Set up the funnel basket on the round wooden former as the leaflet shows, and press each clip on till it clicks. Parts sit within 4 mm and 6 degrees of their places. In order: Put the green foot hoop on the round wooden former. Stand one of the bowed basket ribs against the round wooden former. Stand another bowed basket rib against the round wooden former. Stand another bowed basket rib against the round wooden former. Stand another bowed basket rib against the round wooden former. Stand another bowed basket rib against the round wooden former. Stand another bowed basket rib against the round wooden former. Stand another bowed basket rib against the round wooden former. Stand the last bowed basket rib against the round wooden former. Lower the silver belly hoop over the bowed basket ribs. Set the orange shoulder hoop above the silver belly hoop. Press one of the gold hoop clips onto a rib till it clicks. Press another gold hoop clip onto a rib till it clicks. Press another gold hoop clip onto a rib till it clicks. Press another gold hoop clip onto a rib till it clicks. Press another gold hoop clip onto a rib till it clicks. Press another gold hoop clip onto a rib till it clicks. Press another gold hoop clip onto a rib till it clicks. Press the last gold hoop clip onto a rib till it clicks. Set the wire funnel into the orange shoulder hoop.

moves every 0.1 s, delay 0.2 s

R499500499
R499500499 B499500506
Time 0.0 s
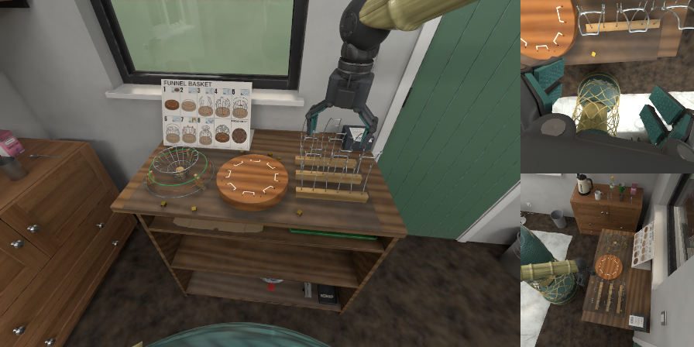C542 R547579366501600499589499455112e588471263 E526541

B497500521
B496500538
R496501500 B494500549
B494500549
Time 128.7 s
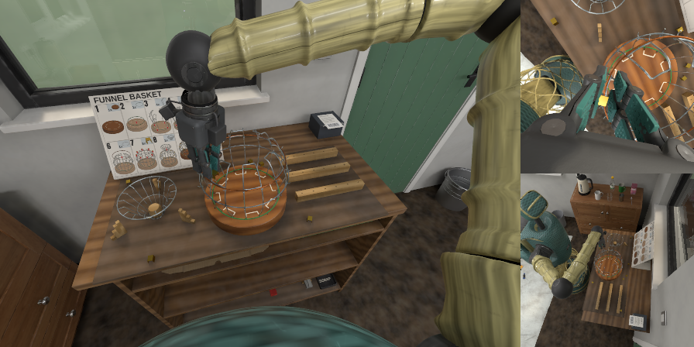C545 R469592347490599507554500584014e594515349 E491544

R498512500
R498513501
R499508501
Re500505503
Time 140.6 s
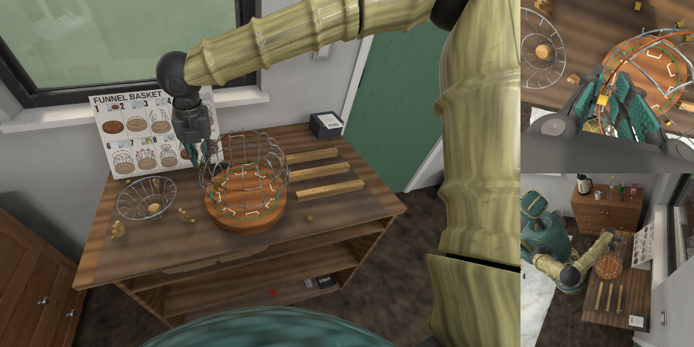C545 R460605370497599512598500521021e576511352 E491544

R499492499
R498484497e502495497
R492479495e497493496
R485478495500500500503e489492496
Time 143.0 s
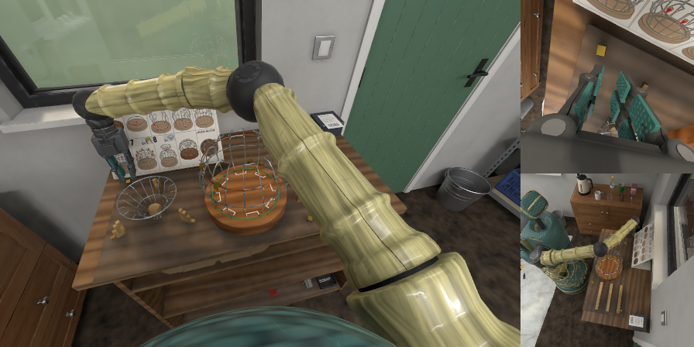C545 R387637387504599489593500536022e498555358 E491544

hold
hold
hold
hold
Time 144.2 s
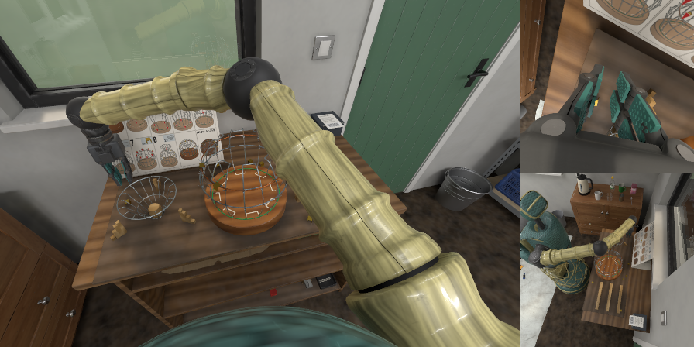C545 R385639384501600499592500539022e498551358 E491544

R500500495504498502500e504494500
Re501498500
hold
hold
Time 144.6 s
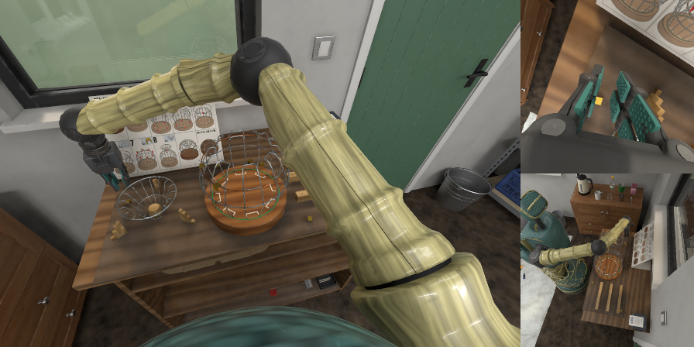C545 R385639379494599511590500543022e502544357 E491544

hold
hold
R503500493498501499500
R506500487496501498500
R506500486495501497500
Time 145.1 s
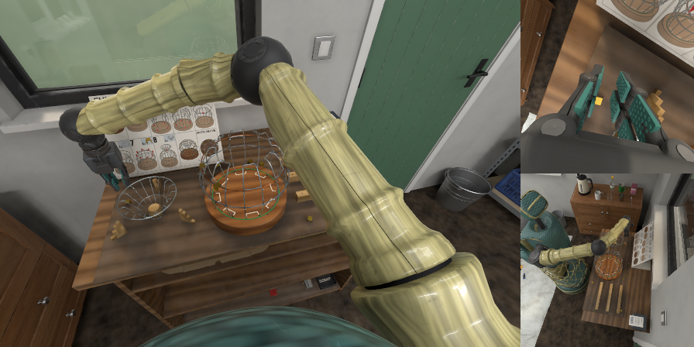C545 R385639379494599511590500543022e502544357 E491544

R505500487495501498500
R503501492
R501500497499500499500
hold
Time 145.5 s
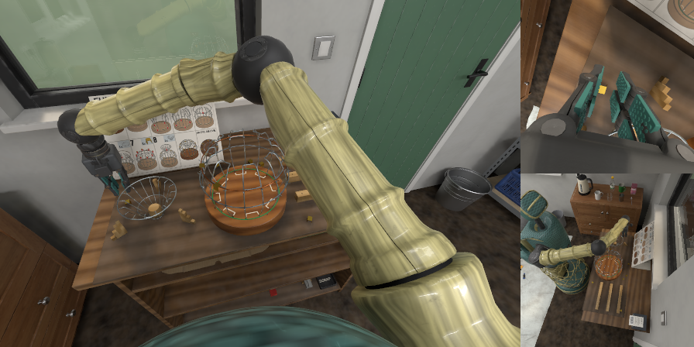C545 R387639374497600505591500542022e502543358 E491544

hold
R500506500
R500512500e499508502
R499518501e499513503
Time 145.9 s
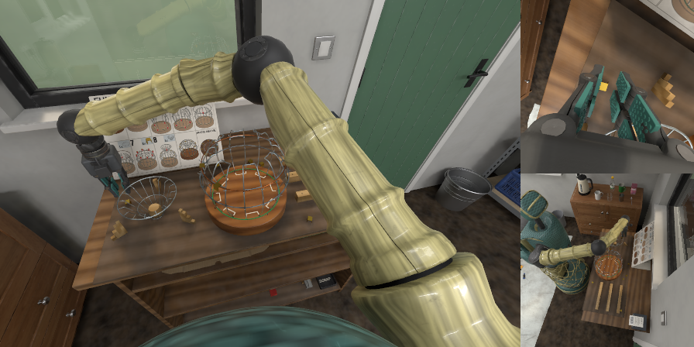C545 R388639373498600504591500542022e502543358 E491544

R499520501501500501500
R499518501
R500512500500500500478
R500506500
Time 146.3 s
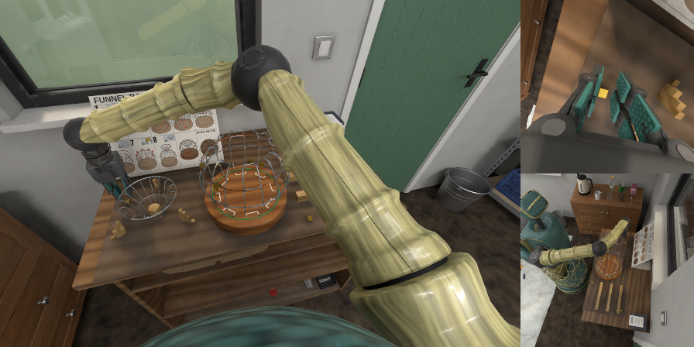C545 R387646373498600505591500542022e501548358 E491544

hold
hold
R500499500
R500491500
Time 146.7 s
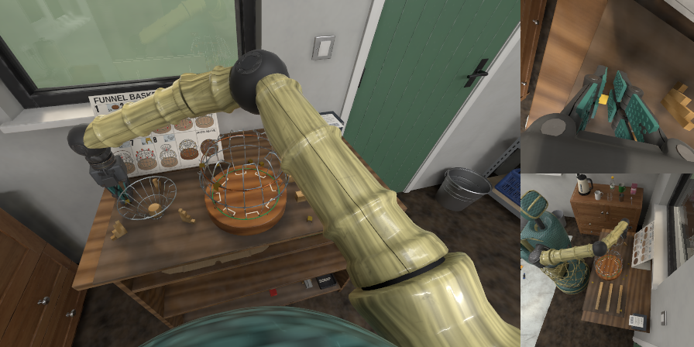C545 R387649373498600504591500542014e500549359 E491544

R500480500500498500500e506492500
R500466499500493500500e508486499
R500455499500486500500e510481498
R501448500500477500500e512481499
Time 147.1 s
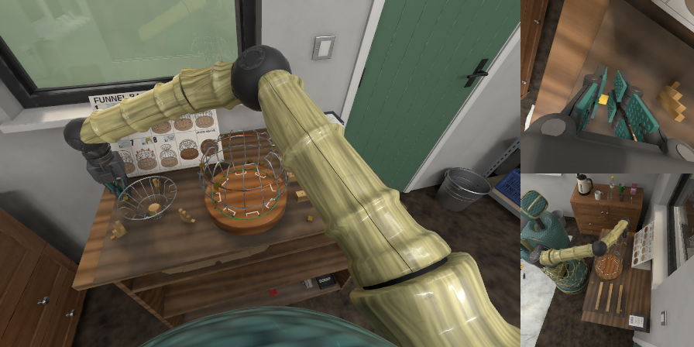C545 R387644373498600504590500544014e502547358 E491544

R502447500500470500500e514484500
R508452501500467500500e518488503
R516459502500466500500e523491506
R528468504500466500500e533492509
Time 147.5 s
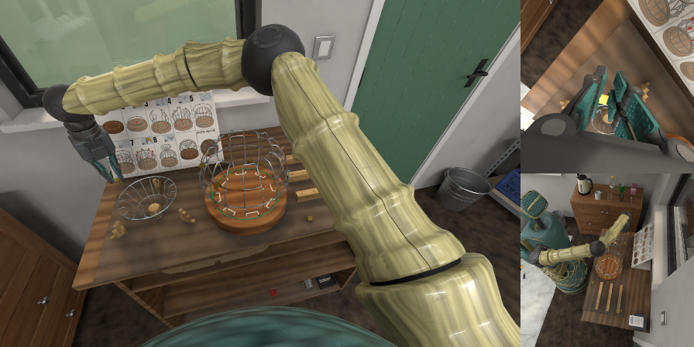C545 R388621373496600504568500573014e507539358 E491544

R538476506500466500500e542496512
R547483508500466500500e549500514
R552488508500466499500e552502513
R554490508500466499500e553504511
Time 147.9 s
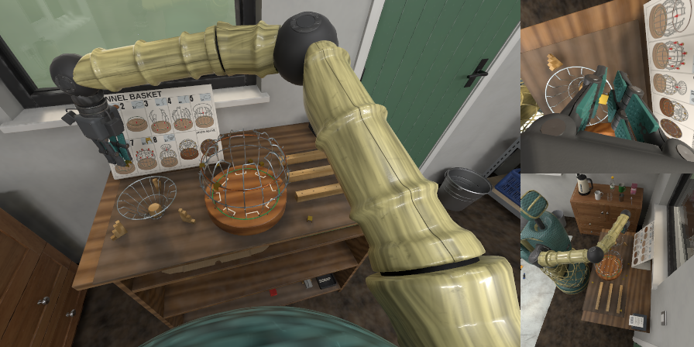C545 R401608375494600502523500597014e521536362 E491544

R554490508500466499500e553506509
R553489508499466499500e552506506
R554490509499466499500e551507504
R554490509500466499500e550508502
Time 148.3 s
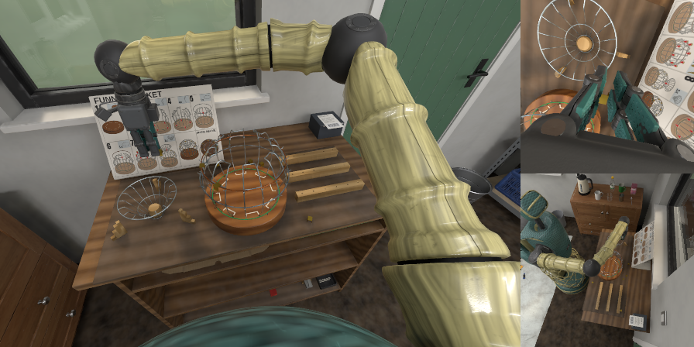C545 R424604379494600499472499596014e544537366 E491544

R553490508500466499500e548508500
R549491507500469499500e544507498
R542492507500473499500e538509498
R531494505500480499500
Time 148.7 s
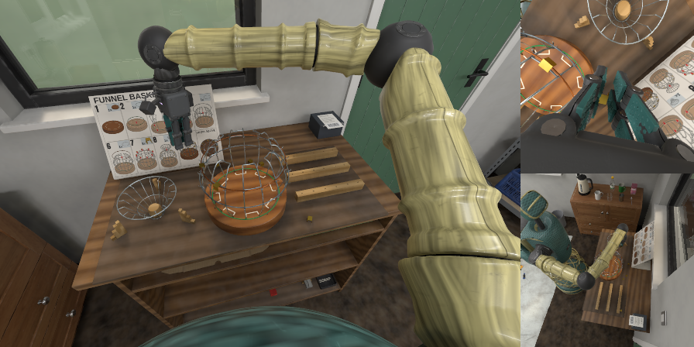C545 R447599382495600497429499570014e566540367 E491544

R520496503499487499500
R510499501499494499500
R503500500500498500500
R500501500
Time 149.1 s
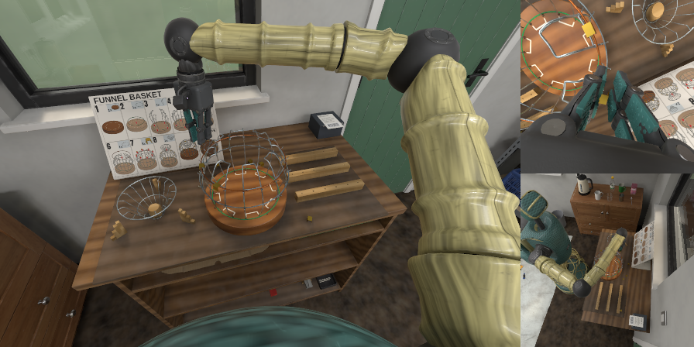C545 R459596384497600495413500549014e579542366 E491544

hold
R500501500
R502505498500500499500
R504510496
R504513495
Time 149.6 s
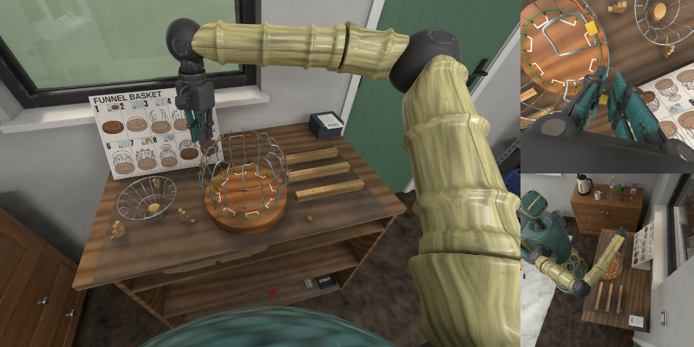C545 R459596384497600495412500548014e580543366 E491544

R503514495e503509502
R502515497
R501515499
R500513500
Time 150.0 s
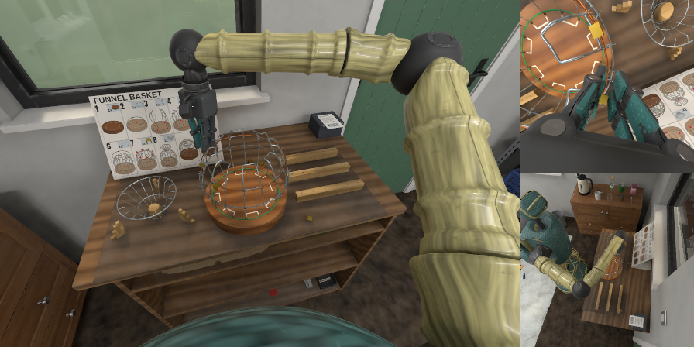C545 R461602382498600496412500548014e581545366 E491544

R499511499
R499512499
hold
hold
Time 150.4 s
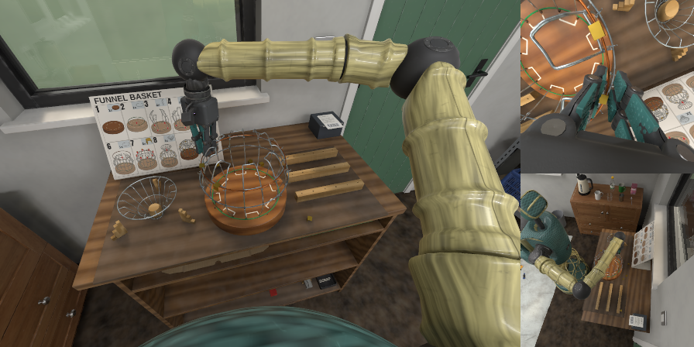C545 R461605382498600497412500548014e582546367 E491544

hold
R501504500
R501498500e500504501
R500496500e500503501
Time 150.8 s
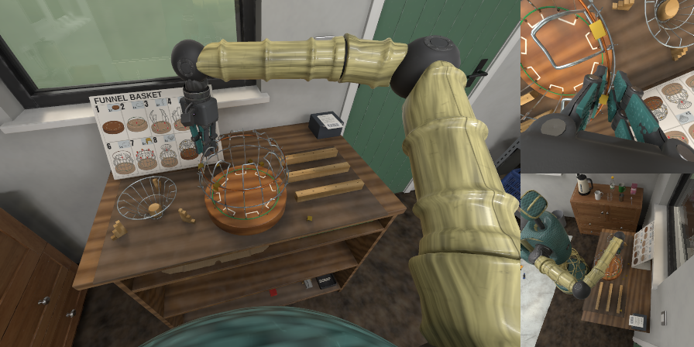C545 R461605382498600497412499548014e581546367 E491544

hold
hold
hold
hold
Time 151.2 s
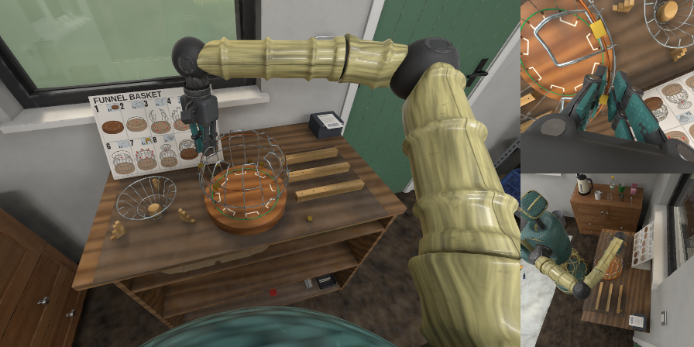C545 R461604382498600496412500548014e582546366 E491544

R500502500
R500503499500501500510
R500502500500500500505
hold
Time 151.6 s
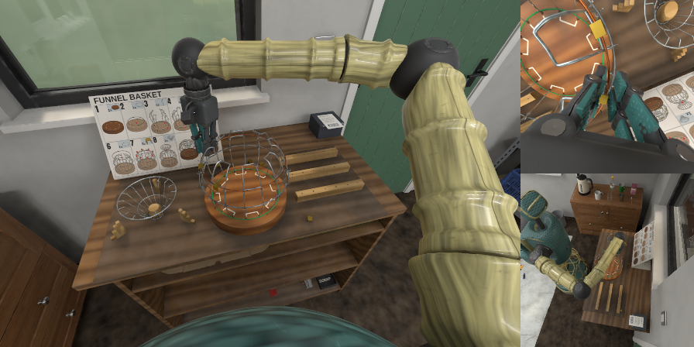C545 R461605382498600496412500548014e582546366 E491544

hold
R499499499
R499492500
R497484502
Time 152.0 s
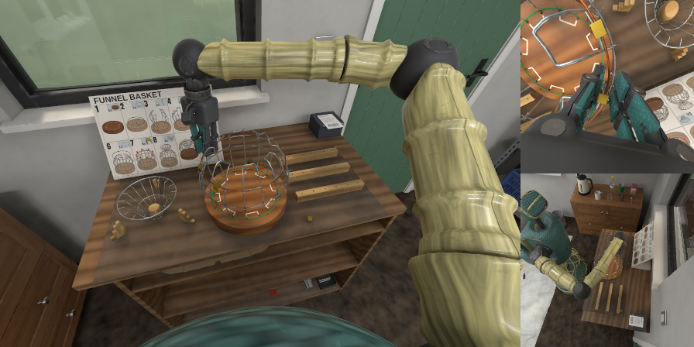C545 R461605382498600495412500548019e582546366 E491544

R492478507
R487478512500499500503e485494501
R488485520499495500500e484501503
R491495529499491500500e485505504
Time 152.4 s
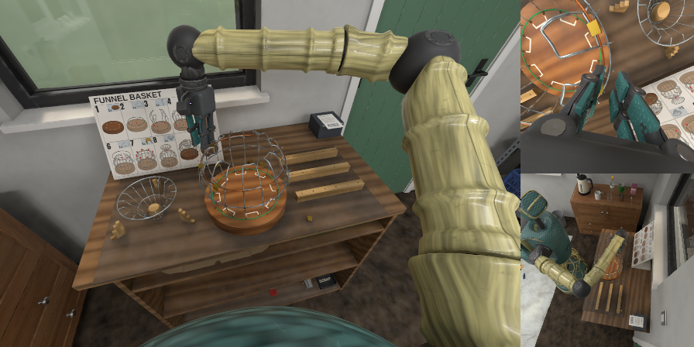C545 R459598384498600496412500548019e580543366 E491544

R493501539498486501500e484511506
R493505545498482501500e481515507
R496515542498481501500e483518507
R500525532498481501500e488521507
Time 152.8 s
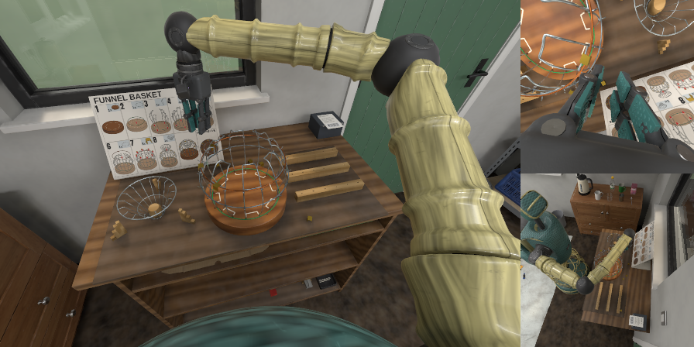C545 R455596398498600492406501533022e573545368 E491544

R505538519498480501500e497525506
R508548509498480500500e501530506
R510554504498481500500e505531505
R510553502498481500500e505529504
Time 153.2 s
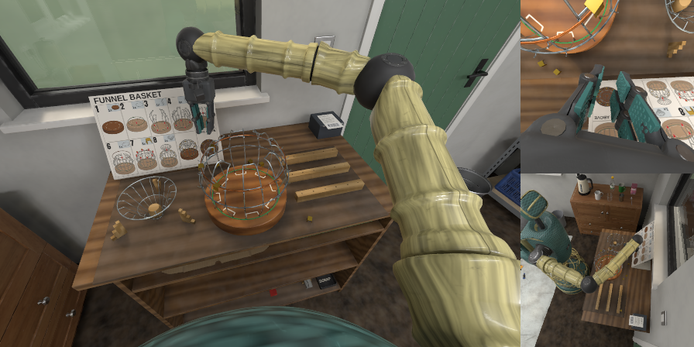C545 R456608410500599487400500504022e567554371 E491544

R510549501499482500500e504526503
R509544500499484500500e504523502
R507534500499489500500e501518502
R504522500499493499500e499510501
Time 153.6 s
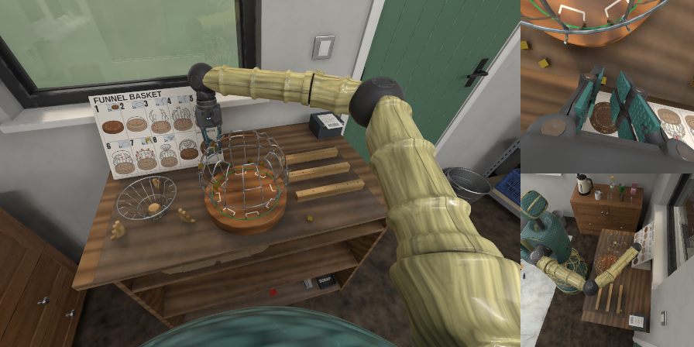C545 R460630411504599485403500477022e569567373 E491544

R502510500499496499500e500506500
hold
hold
hold
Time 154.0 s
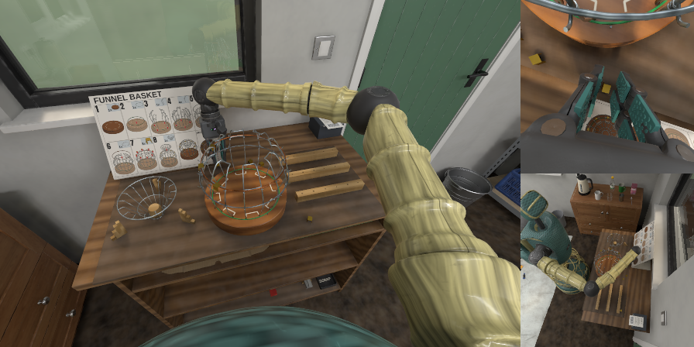C545 R462639411506598483406501467022e569572373 E491544

hold
R498505498501500501500
R497511497
R497517496500501500500
R497520496500501500500
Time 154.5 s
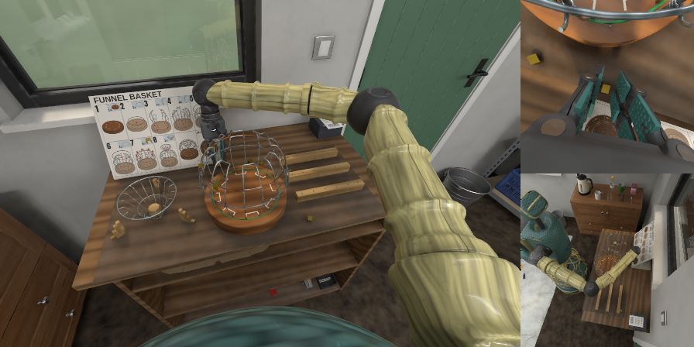C545 R462640410506599484405500467022e569573373 E491544

R499518496e502510500
R501513497500500500478e502509500
R501506499e501504500
R500502500e500501500
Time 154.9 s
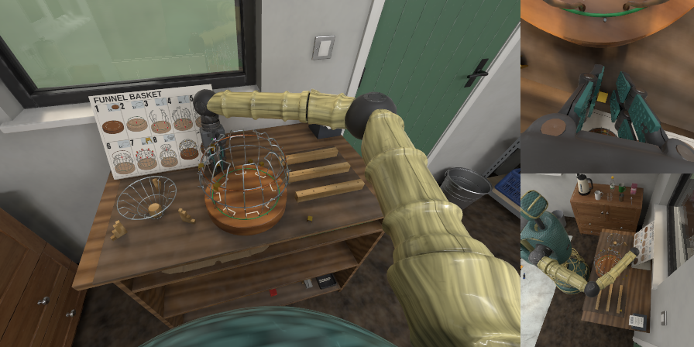C545 R461648409506599484405500468022e569576373 E491544

Re500500500
hold
hold
hold
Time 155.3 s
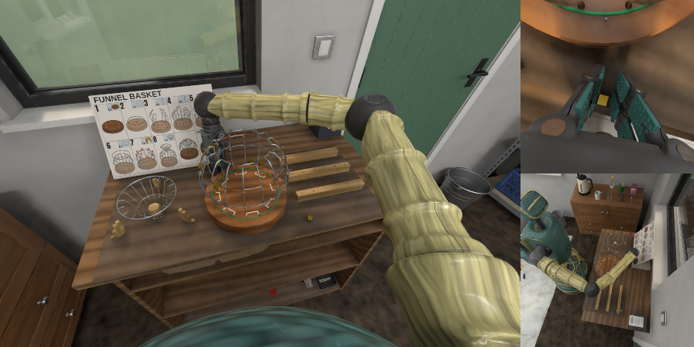C545 R461649409506599484405500468015e569577373 E491544

hold
R499498500
R499491500
R500482500500501500500
R500470501500507500500e503486499
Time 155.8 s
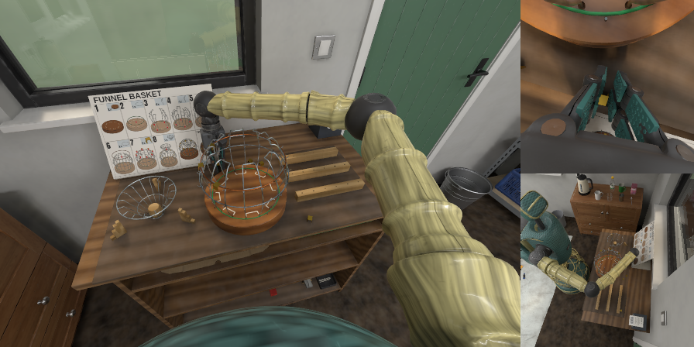C545 R461648409506599484405500468014e569577373 E491544

R500462502500514500500e503484499
R499460505500522500500e505482498
R498461507499528500500e506482497
R499463508499531500500e506482497
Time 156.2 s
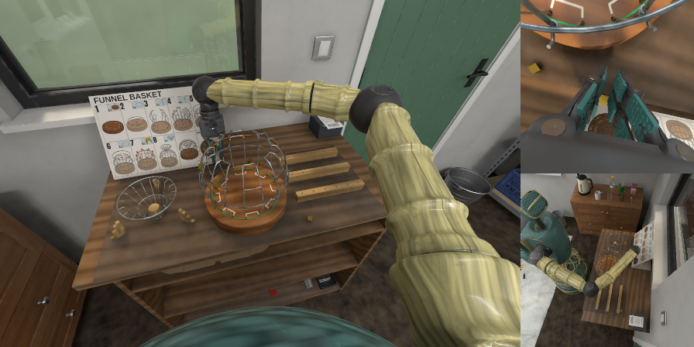C545 R461635410503599484402500483014e570571373 E491544

R500464507500531500500e506481497
R502465504500531500500e512480495
R505467500500532501500e517480494
R510470496499532500500e521482493
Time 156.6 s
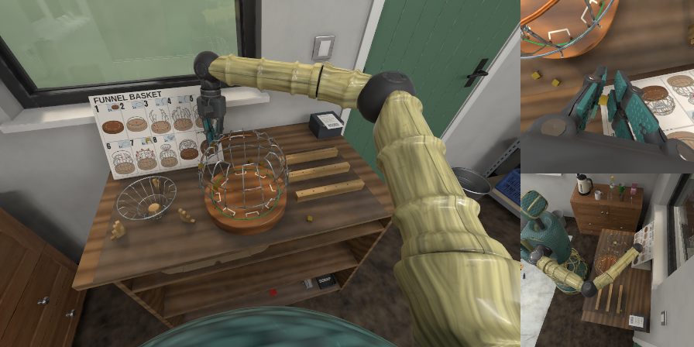C545 R461619413495599484404500528014e572563372 E491544

R514473491499531500500e526482491
R518476486499531500500e531482489
R521477483499531500500e534482487
R522478482499530500500e533481486
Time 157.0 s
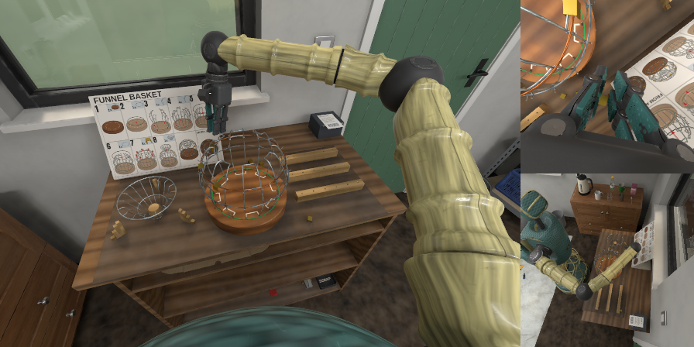C545 R466607410488599488428499569014e581555369 E491544

R520481483499528500500e529484487
R515486487499521500500e520488490
R510491492499514500500e513492493
R505496496e505496497
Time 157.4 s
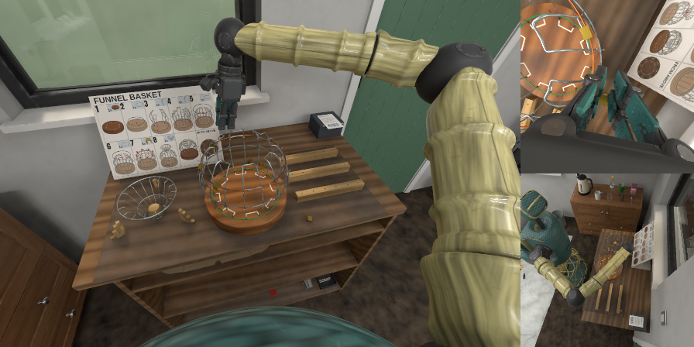C545 R474598403483598494464499593014e595547363 E491544

R501498499500502500500e501499499
hold
hold
R501504496500500499500
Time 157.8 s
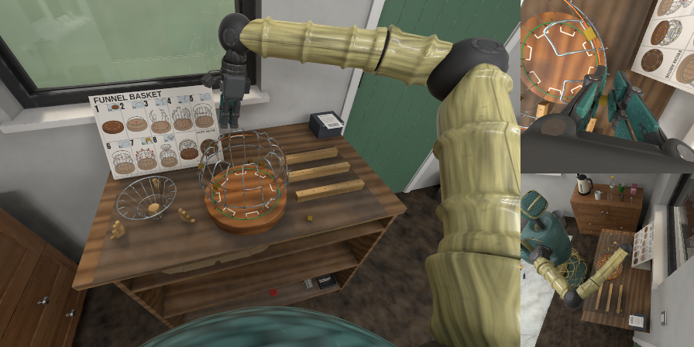C545 R476596402483598495472500596014e599545361 E491544

R502509493
R502513493
R502514494
R500515496499501500500e502508502
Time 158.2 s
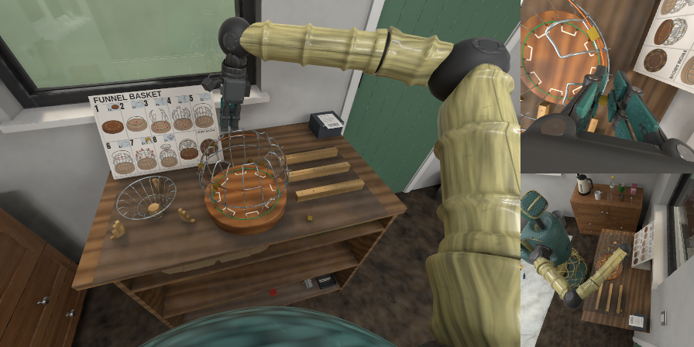C545 R477598400484599496472500596014e599545361 E491544

R499514498e500509503
R499513500500500500500e500507502
R499511500e500505501
R499509499
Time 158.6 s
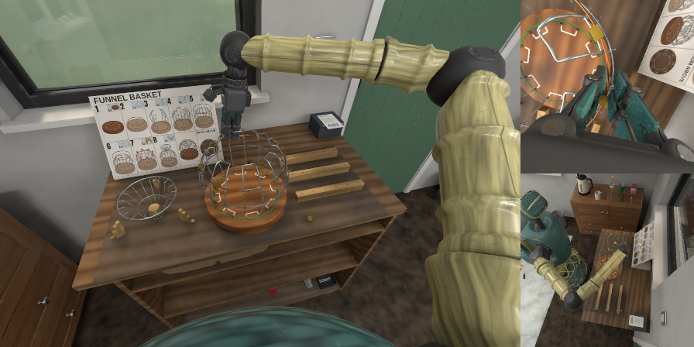C545 R477605398484599495473500596014e600548361 E491544

hold
R500509501
hold
hold
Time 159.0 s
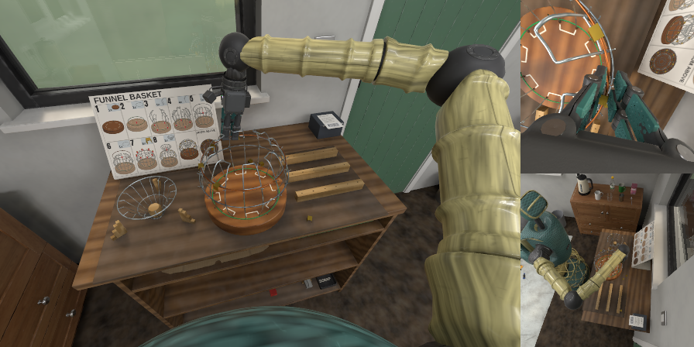C545 R477605399484599496473500596014e600548362 E491544

R500502500
R500497500
R500496500
R499496499
hold
